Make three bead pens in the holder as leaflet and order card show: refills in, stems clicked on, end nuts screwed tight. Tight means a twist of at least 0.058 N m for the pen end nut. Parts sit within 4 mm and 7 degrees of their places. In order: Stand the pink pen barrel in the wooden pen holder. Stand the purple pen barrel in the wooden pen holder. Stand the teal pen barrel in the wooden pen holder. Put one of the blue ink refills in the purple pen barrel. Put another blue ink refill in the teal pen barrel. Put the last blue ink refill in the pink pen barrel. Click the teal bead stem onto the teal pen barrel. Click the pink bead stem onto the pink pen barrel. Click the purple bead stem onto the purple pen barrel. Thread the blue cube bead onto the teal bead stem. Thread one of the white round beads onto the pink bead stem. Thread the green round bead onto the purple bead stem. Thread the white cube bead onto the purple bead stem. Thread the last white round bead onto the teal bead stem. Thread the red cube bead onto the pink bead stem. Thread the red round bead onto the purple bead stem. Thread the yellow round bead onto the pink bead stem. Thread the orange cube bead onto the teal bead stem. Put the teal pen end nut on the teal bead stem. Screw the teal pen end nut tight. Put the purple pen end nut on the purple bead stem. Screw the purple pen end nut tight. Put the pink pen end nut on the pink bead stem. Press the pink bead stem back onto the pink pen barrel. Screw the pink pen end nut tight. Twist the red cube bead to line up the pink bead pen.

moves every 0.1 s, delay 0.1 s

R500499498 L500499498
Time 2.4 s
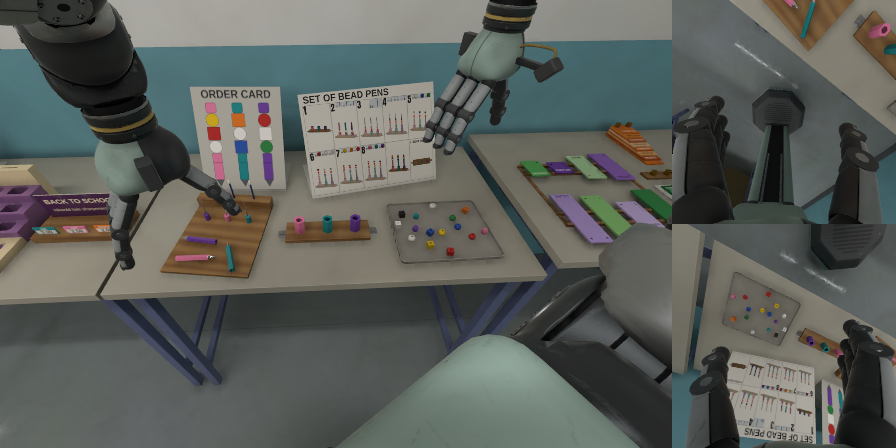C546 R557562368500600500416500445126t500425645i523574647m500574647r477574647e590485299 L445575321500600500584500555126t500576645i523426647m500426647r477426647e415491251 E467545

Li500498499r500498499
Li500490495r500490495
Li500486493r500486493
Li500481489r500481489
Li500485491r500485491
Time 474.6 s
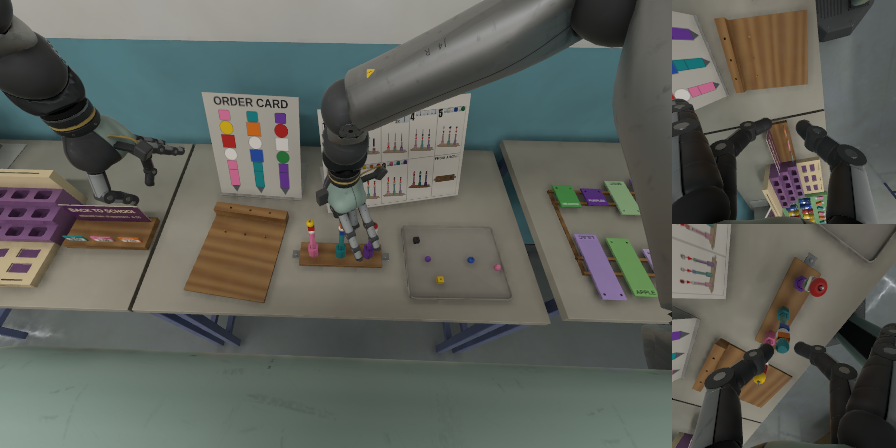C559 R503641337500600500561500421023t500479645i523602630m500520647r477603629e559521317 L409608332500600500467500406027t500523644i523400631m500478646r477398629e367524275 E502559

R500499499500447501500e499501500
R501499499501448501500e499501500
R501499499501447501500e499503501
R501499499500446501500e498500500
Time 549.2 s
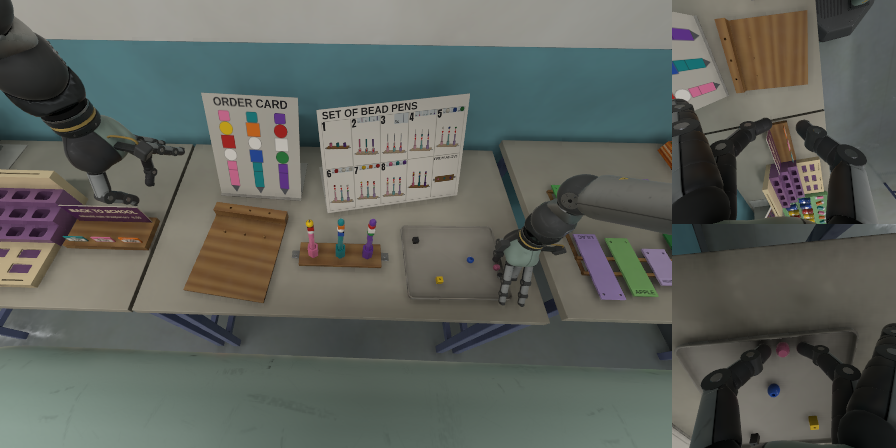C559 R608684330500600500497500400029t500475645i523602629m500523646r477600631e633561279 L409608332500600500467500406027t500523644i523400631m500478646r477398629e366524275 E502559

hold
Rt500502500m500499500r500502498
Rt500506500m500495500
Rt500509500m500492500
Rt500510500m500490500
Rt500503499i500499501m500496499r500502498
Rt500503499i500497503m500495498r500499500
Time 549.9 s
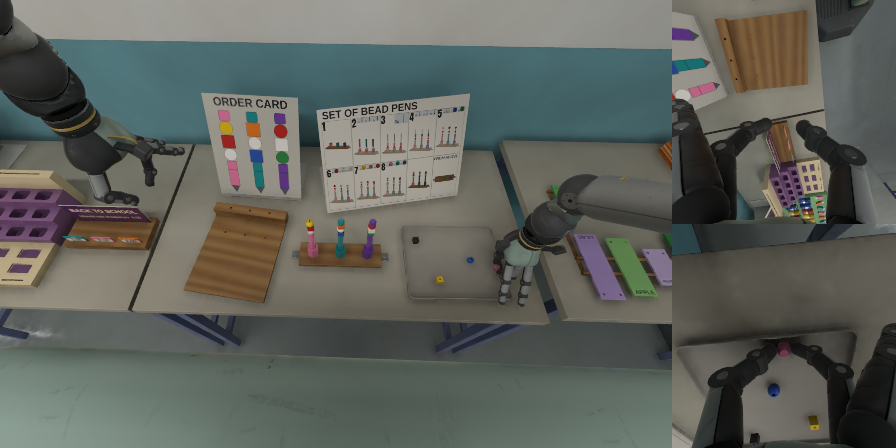C559 R608684330500600500497500400015t500482645i523602629m500516646r477600632e633561279 L409608332500600500467500406027t500523644i523400631m500478646r477398629e366524275 E502559

Rt500503499i500496504m500495498r500499501
Ri500496504m500496499r500499501
R499496499
R499486499500499500500i500498502
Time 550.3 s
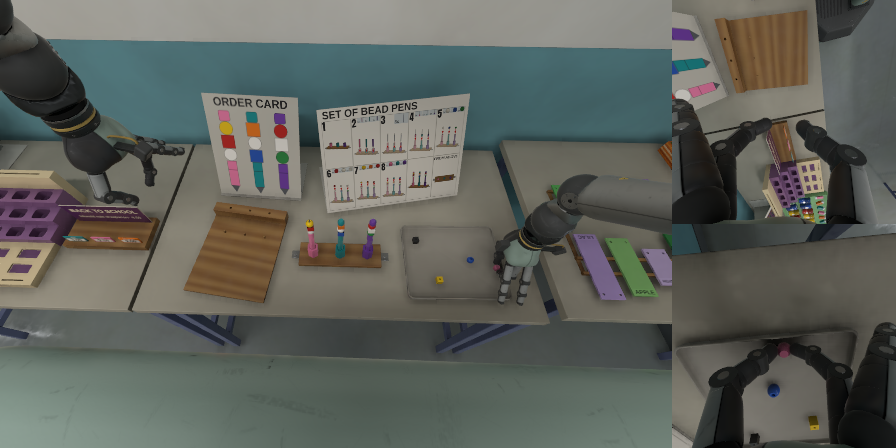C559 R608684330500600500497500400012t500484644i523599633m500514646r477597634e633561279 L409608332500600500467500406027t500523644i523400631m500478646r477398629e366524275 E502559

R497476500500496500500r500499500
R487471503500485501500
R475470506500475502500
R465469509499469502500r500496503
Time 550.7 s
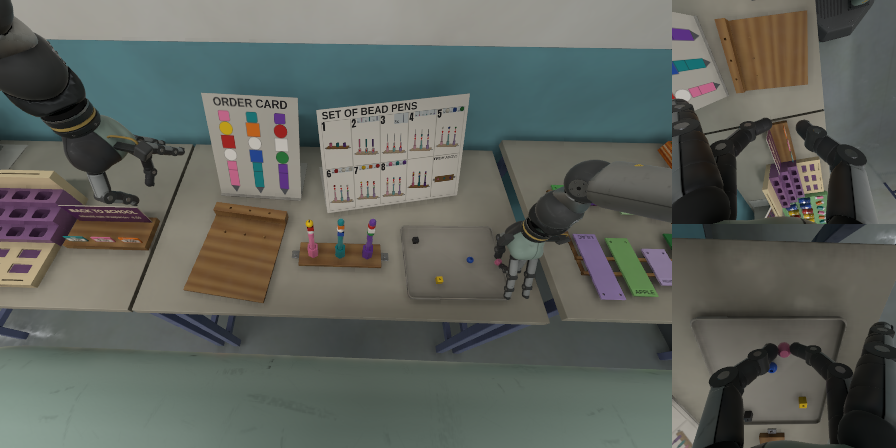C559 R605674331499600500513500401012t500484644i523595635m500514646r477595635e634557278 L409608332500600500467500406027t500523644i523400631m500478646r477398629e366524275 E502559

R458468511499467503500
R454469512499467503500e484484524
R454471512500469503500e482484527
R452470512500468503500e479485527
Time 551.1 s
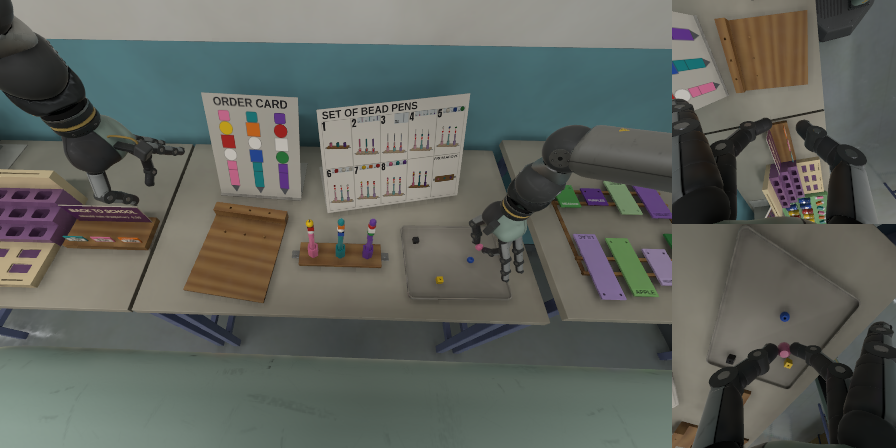C559 R587660335497600498558500419012t500484644i523595636m500514646r477592638e630550285 L409607332500600500467500406027t500523644i523400631m500478646r477398629e367524275 E502559

R451470511500467503500e476483528
R450471511501468503500
R450472511501468503500
R450474509501468503500
